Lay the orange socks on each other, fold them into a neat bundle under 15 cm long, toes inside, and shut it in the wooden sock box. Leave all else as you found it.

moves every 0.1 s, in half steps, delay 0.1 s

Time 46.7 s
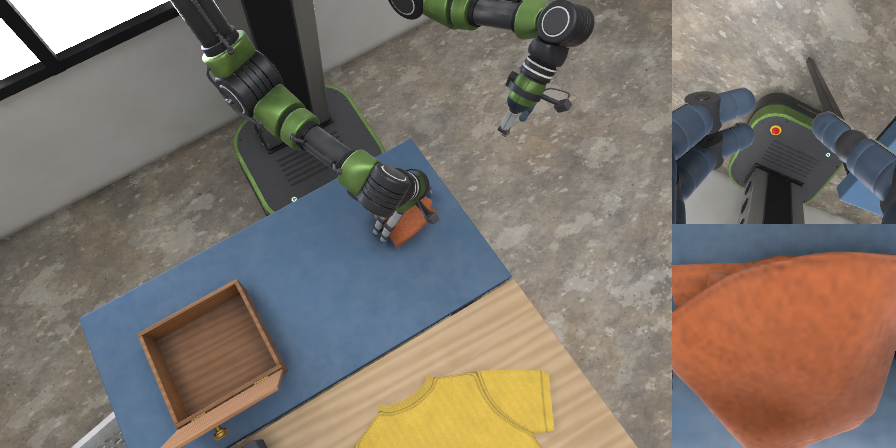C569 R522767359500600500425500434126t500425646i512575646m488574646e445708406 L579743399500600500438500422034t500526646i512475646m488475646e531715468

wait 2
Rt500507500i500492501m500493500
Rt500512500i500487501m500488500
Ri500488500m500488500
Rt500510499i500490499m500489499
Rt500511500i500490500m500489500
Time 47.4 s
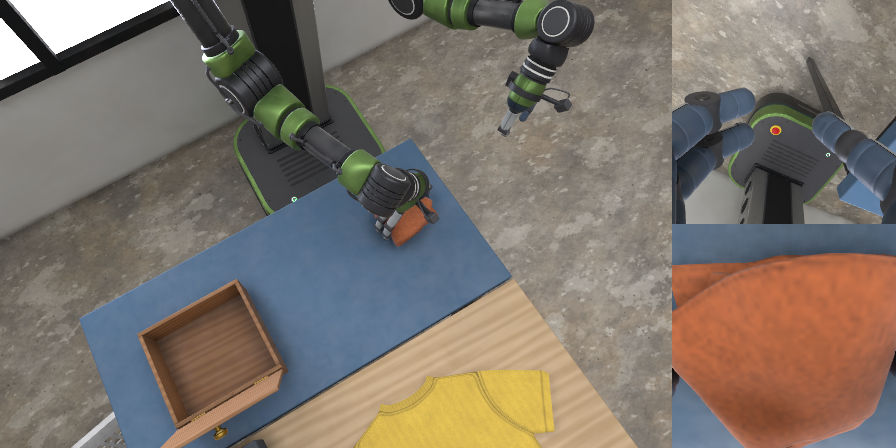C569 R522767359500600500425500434109t500436646i512562647m488562647e445708406 L579743399500600500438500422034t500526646i512475646m488475646e531715468

Rt500511500i500488500m500488500
Rt500512500i500488500m500488500
Rt500511500i500488500m500488500
Rt500511500i500488500m500488500
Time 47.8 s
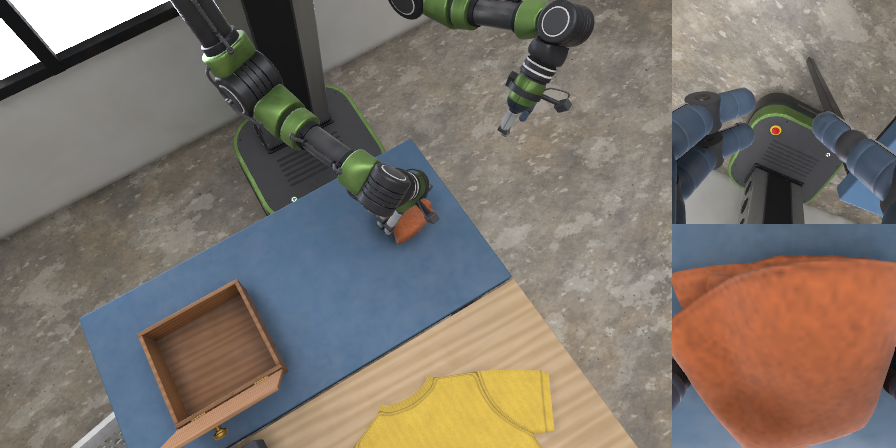C569 R522767359500600500425500434086t500447646i512551647m488550647e445708406 L579743399500600500438500422034t500526646i512475646m488475646e531715468

Rt500511500i500488500m500488500
Rt500512500i500488500m500488500
Rt500512500i500488500m500488500
Rt500512500i500488500m500488500
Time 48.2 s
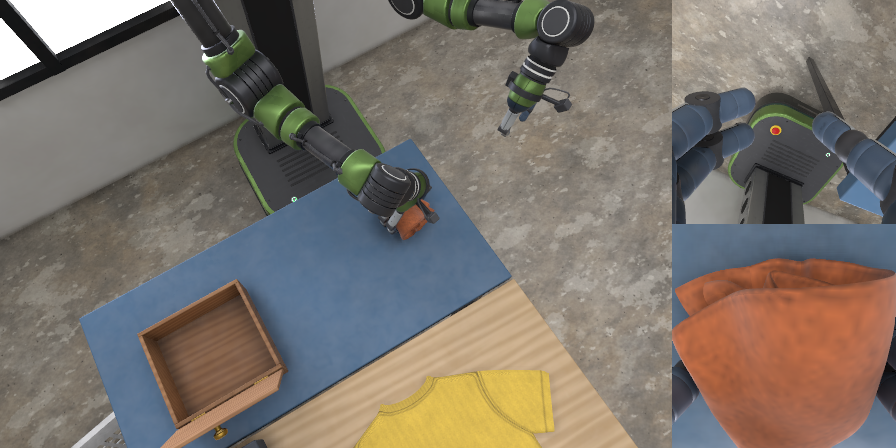C569 R522767359500600500425500434061t500460646i512538647m488537647e445708406 L579743399500600500438500422034t500526646i512475646m488475646e531715468

Rt500512500i500488500m500488500
Rt500513500i500488500m500488500
Rt500513500i500488500m500488500
R496502499t500513500i500488500m500488500
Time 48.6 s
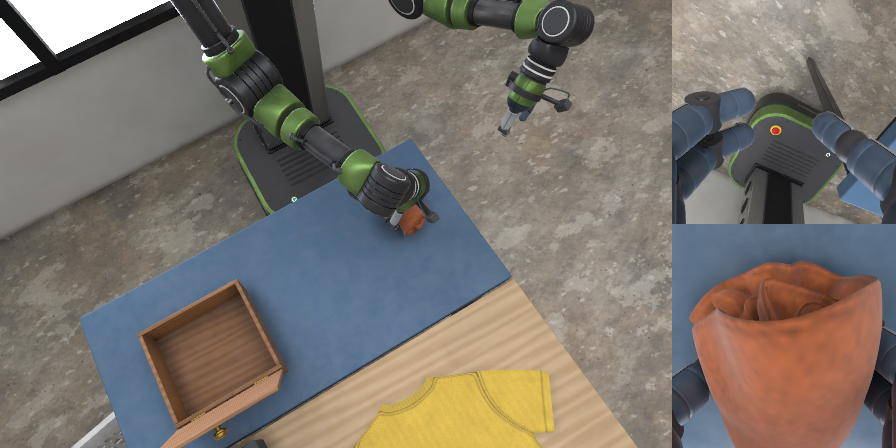C569 R522767359500600500425500434035t500472646i512525647m488524647e445708406 L579743399500600500438500422034t500526646i512475646m488475646e531715468

Rt500509499i500494499m500494499
Rt500508499i500494499m500494499
Rt500507497m500494498
Rt500512496i500492498m500491497
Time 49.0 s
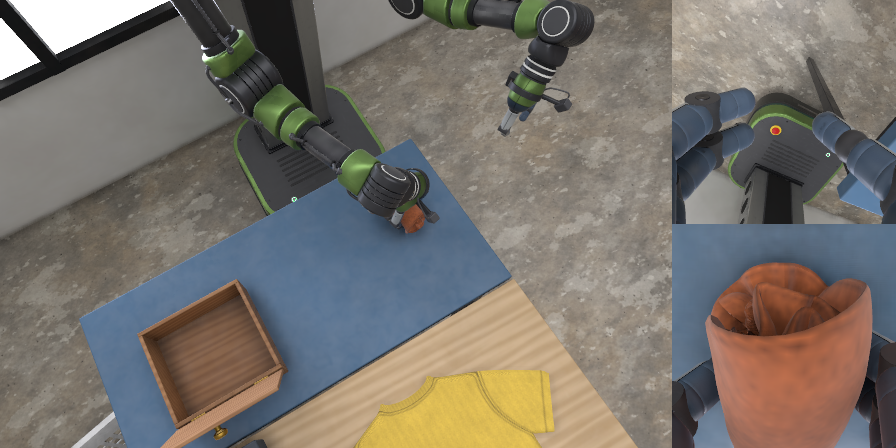C569 R522767359500600500425500434021t500479647i512517647m488517647e445708406 L579743399500600500438500422034t500526646i512475646m488475646e531715468

Rt500516493i500489496m500488495
Rt500515494m500488496
R496500501
R497494503
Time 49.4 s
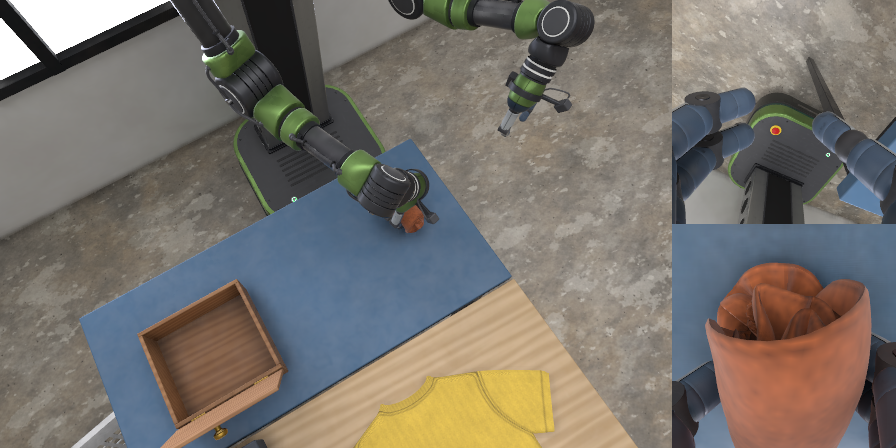C569 R522767358500600500425500434015t500482645i512514646m488515646e445708406 L579743399500600500438500422034t500526646i512475646m488475646e531715468

R499484502
R498472500
R498460499
R491448496500502500500
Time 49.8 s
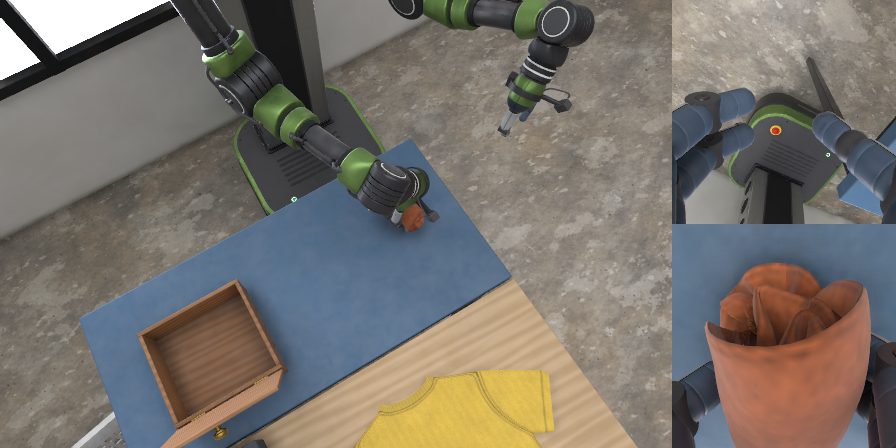C569 R521764358500600500425500434015t500482645i512514646m488515647e445708406 L579743399500600500438500422034t500526646i512475646m488475646e531715468

R483438490500510500500
R473430482500520500500
R461424474500530500500
R456424470500534500500
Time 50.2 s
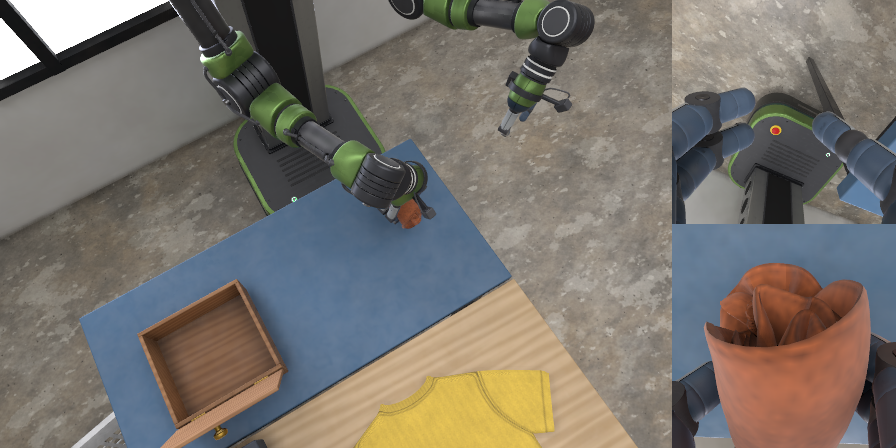C569 R518752356500600500419500441015t500482645i512514646m488515647e443709406 L580743399500600500438500422034t500526646i512475646m488475646e531715468

R458430469500532500500
R465446475500526500500
R478468487
hold
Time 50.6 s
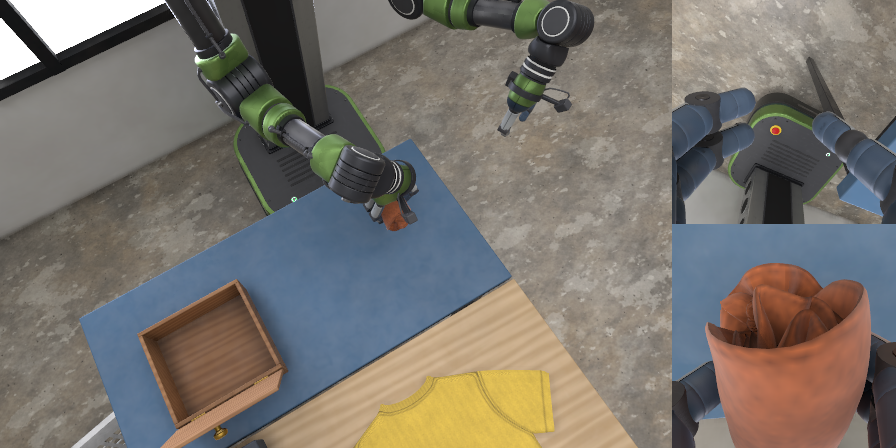C569 R512743351500600500411500454015t500482645i512514646m488515647e441710405 L579743399500600500438500422034t500526646i512475646m488475646e531715468

R496494499500502500500
R498498500
hold
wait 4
R471494480500514500500
